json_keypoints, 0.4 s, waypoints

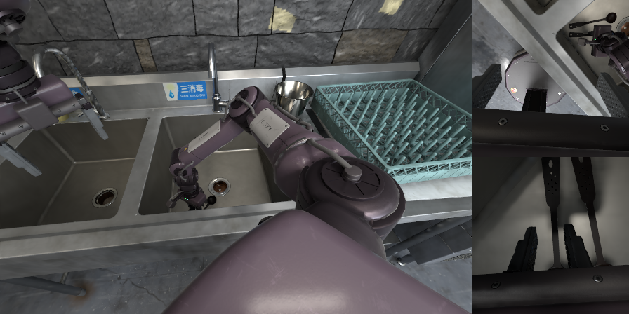R 458 -239 69, -11 10 -99, 99 11 -10, 30. L 509 -61 551, 0 0 -100, 0 -100 0, 110. Camera 105 -64 810, 42 -52 -74, -78 -63 0
{"right": {"points": [471.9, -251.0, 188.1, 433.6, -241.5, 72.1, 482.9, -236.3, 66.9]}, "left": {"points": [508.4, -61.3, 671.4, 508.6, -126.1, 551.3, 508.7, 3.9, 551.5]}}

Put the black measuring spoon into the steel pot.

{"right": {"points": [473.6, -250.2, 137.4, 435.3, -240.8, 21.4, 484.6, -235.5, 16.3]}, "left": {"points": [509.2, -61.2, 671.1, 509.2, -125.9, 551.0, 509.2, 4.1, 551.3]}}
